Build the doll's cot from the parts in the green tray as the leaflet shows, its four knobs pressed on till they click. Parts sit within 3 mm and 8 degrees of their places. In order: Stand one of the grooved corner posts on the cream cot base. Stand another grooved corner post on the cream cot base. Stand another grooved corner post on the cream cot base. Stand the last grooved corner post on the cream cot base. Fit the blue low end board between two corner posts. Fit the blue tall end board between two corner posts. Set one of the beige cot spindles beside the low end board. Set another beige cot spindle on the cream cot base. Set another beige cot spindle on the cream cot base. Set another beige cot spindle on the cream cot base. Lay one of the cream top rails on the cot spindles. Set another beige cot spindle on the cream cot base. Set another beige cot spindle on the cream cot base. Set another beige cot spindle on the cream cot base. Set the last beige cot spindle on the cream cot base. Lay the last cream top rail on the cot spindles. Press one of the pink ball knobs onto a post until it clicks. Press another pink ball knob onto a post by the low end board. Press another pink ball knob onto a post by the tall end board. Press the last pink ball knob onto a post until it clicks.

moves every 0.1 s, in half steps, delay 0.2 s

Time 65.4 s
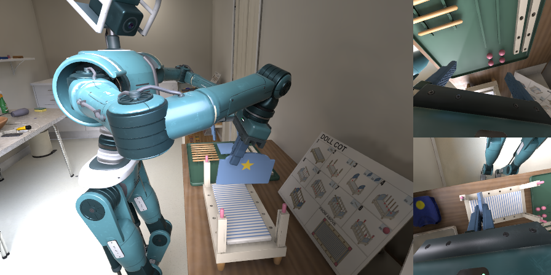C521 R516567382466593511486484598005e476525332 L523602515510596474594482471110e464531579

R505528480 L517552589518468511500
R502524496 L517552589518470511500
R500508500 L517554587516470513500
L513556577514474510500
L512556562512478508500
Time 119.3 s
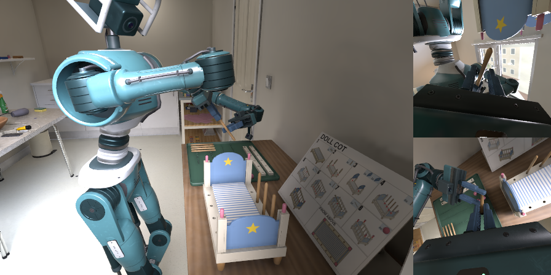C521 R510564470554583513491521403008e505512393 L519575472433510426567465435026e493550549

R542478453497502520500 L538504545506494500500
R556474440495500526500 L544514552514490498500
R562470432493500530500 L540528549522484499500
R565476426493502534500 L532540543528478499500
R565494426493502536500 L528544543530476499500
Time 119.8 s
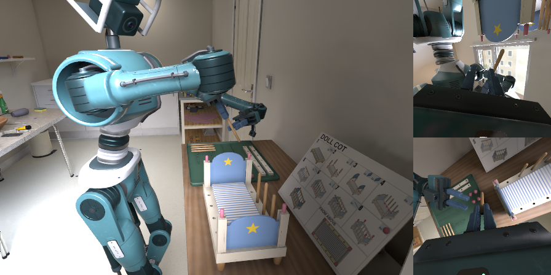C521 R519559461542590511488518402008e504511381 L526576481436514424570468436026e494549549

R563518428493502536500 L528544543530476497500
R556548436493502534500 L530544543532476497500
R546574448493502530500 L528542543532476497500
R531592461493502524500 L528544543530476499500
R521598473495500518500 L528544545530476499500
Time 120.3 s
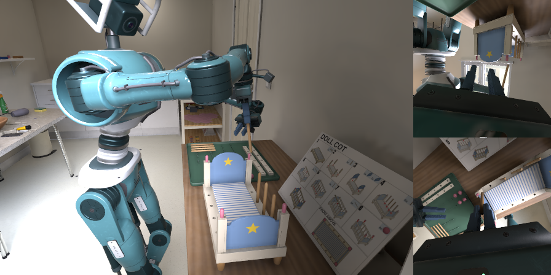C521 R536563441509599506482507402008e502518370 L535589493455539419583485446026e490545556

R512598486 L530542545530476497500
R504592494 L528542547532476497500e493482516
R500570500 L528542545532476499500e496482512
R500544500 L528542547530476499500e498486508
R500522500 L528542547530478497500
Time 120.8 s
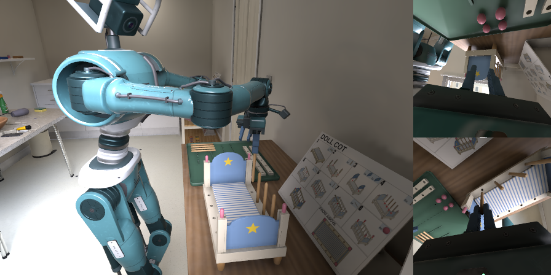C521 R540588436499600503482503402008e503530371 L543600505473561426593497463026e488542560

L528542547530478497500
L528542547530476497500
L528542549532476499500
L526542551532476499500
L526540549530476497500
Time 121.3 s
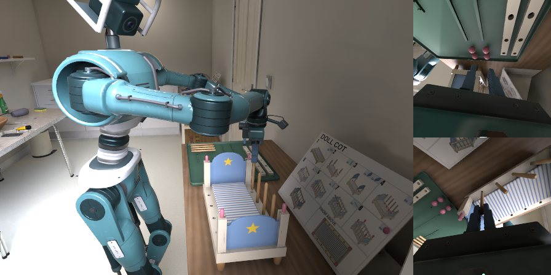C521 R540592436499600503481503402008e502531371 L549610516487579440598502481026e488540560

L526540549530476497500
L526540549530476499500
L526544545530478499500
L523548541526482497500
L511548524516488499500
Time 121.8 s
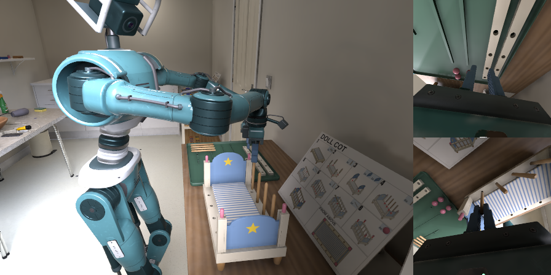C521 R540592436499600503481503402008e502531371 L556621530498593463600503504026e490539559

L504540510
L500524500
hold
hold
hold
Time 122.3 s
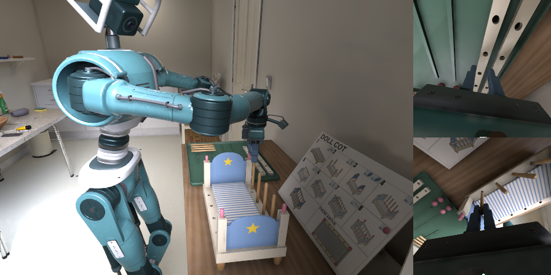C521 R540592436499600503481503402008e502531371 L559632535502597474599502514026e492543554

hold
R500508502500500502500 L500514500
R500516502498500502500 L498528502
R500518502 L498532500500502500500
R502516500 L500526500
R500520500 L500516498
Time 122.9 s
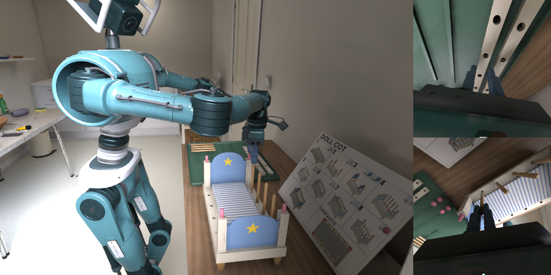C521 R540594436498600503481502402008e503532371 L559635535502597475599502514026e493545553

R500526500 L500504500500500500474
R500528500
R500524500
R500514500
R500506500
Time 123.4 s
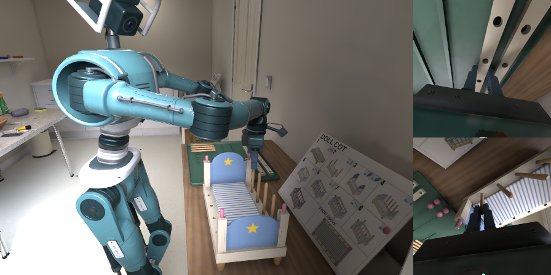C521 R540599436498600502481502402008e503535372 L559638535502597474599502513021e493548551

hold
hold
hold
hold
R500502500500500500517
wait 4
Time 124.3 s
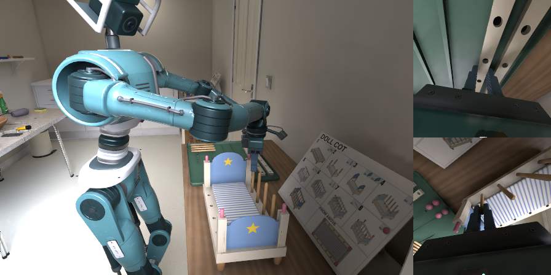C521 R540601436498600502481502402009e502536372 L559638535502597474599502513021e493548551

hold
R500488500 L500490500
R500470500 L502472500
R500448494502500500500 L500450490
R498432486504500500500 L497434472
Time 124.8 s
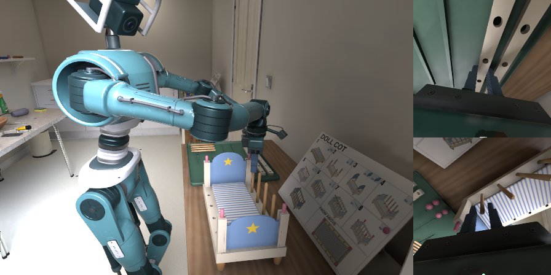C521 R540599436498600502481502402025e503534372 L559636535502597475599502513021e493546552

R495436460508500496500 L492434446
R491454426514500495500 L489444420e502456510
R487470401520500495500 L487452403e514460495
R488474395522498495500 L488454399
R488476397522498493500 L487454401
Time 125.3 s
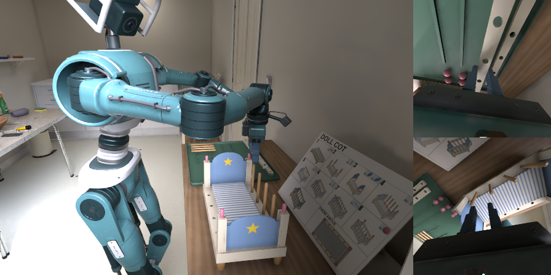C521 R539585422502599512482513403025e495530354 L557621519502597475599501513021e493535556

R488476397520500493500 L487454403
R488474397520500493500 L489454402
R488474397522498495500 L489454402
R488474395522498495500 L487456401
R488472395520500493500 L487454401
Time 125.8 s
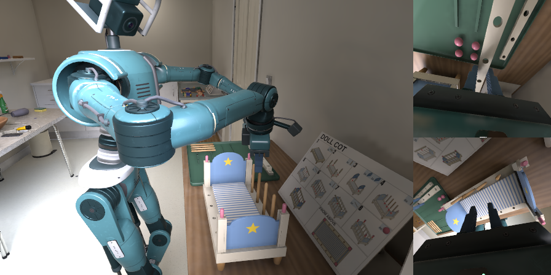C521 R536578398509595530484531406025e478530334 L554610496502597475599501513021e497529552

R486474397520500493500e451498474 L487456401e526472451
R488474397520500493500e425488467 L487456401e524470447
R488474399522500493500e431484474 L487458401
R487474403520500493500 L488460399498500500500
R489480422516498495500 L488460399
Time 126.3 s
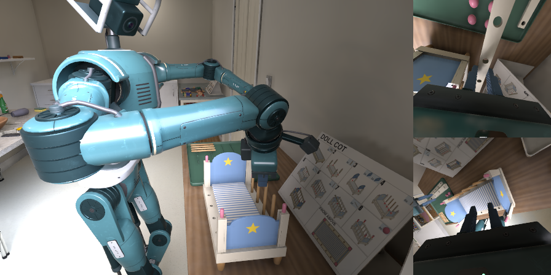C521 R532570367517586549487551415025e452528320 L551597467502597475599501513021e505521536

R494486444510498496500 L488464399
R497492468506500498500 L490466398
R498496488 L488470395
L488474395
L488478395500498498500
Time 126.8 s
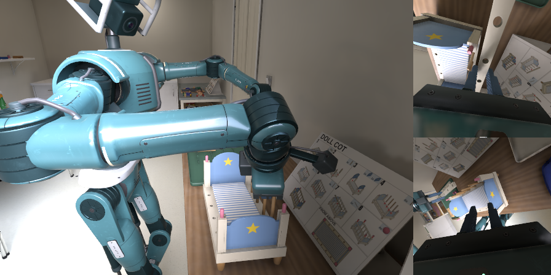C521 R531566354520580556489559420025e446527318 L548587439502597474599501513021e509518516

L488484397
L487490403
L490504430
L495520464
L500524490
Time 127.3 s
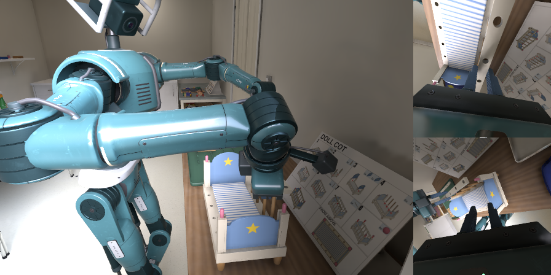C521 R531566354520580556489559420025e446527318 L545584415503597475599501514021e509518494

hold
hold
hold
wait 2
L500508500500502500500
L498516500502502502500
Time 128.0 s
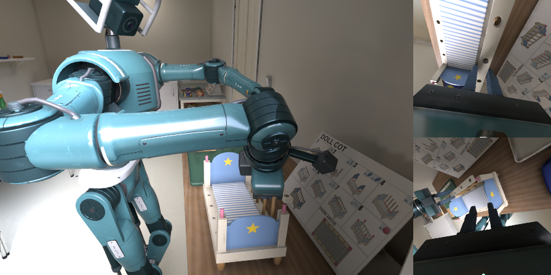C521 R531566354520580556489559420025e446527318 L545587413503597474599501514021e508520492

L498520500
L500518500500500500500
L500520500
L500522500
L500524500
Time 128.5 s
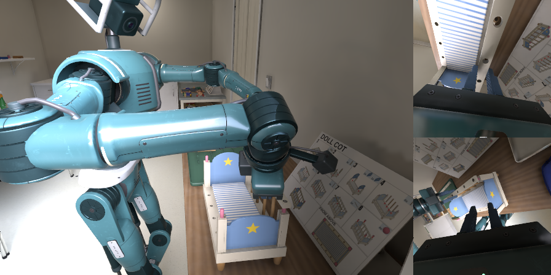C521 R531566354520580556489559420025e446527318 L544592413502597475599501513021e508523491

L500522500
L500514500
hold
hold
L500502502500500500510
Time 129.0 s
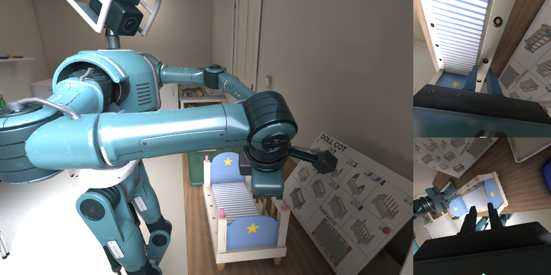C521 R531566354520580556489559420025e446527318 L544596413502597475599501513021e508525491

L500502502500500500507
hold
hold
L500490498
L500470498
L498450504500502500500e502462506
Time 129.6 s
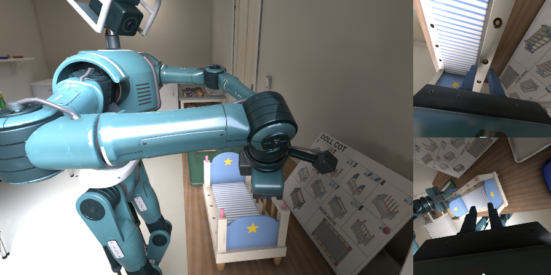C521 R531566354520580556489559420025e446527318 L544597414502597475599501513028e508526491

L496438514500504500500e503456518
L489448540500512500494
L475478573498520502500
L469502595498528502500
L466512603498530502500
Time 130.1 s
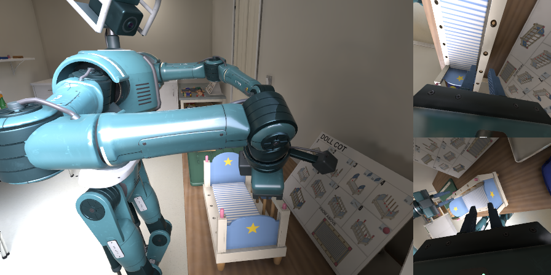C521 R530566354520580556489559420025e446527318 L543585417501597475600501509026e509517496

L464512603498530504500
L464512603498530504500
L464512603500532504500
L464514605500532502500
L462514605498532502500e467506589
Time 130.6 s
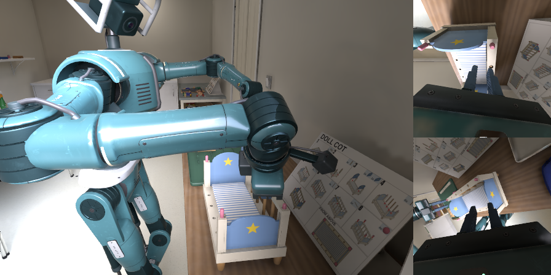C521 R531566354520580556489559420025e446527318 L534586443493596473599502483022e508517525

L464512605498530504500e461506587
L464510603498530504500e457508581
L464512603500530504500e453510576
L464514605500530502500e447508574
L466516605498530502500e443508570
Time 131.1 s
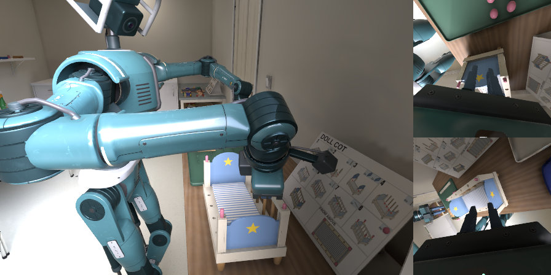C521 R531566354520580556490559420025e446527318 L524589473483595474589503454022e496520553

L466518603498532502500
L466520603500532502500
L464524603500530502500
L466526601498530502500
L466530601498532502500
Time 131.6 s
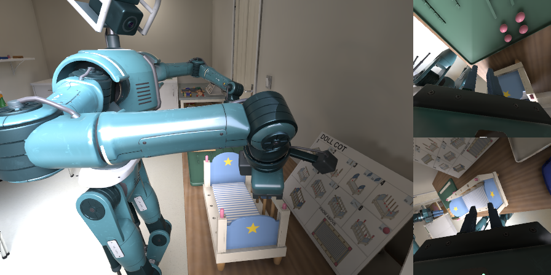C521 R531566354520580556489559420025e446527318 L515594501475595479572503431022e480523569

L466536599500532502500
L469542597500530502500
L469546595498530502500
L471550593498532502500
L471554591500532502500
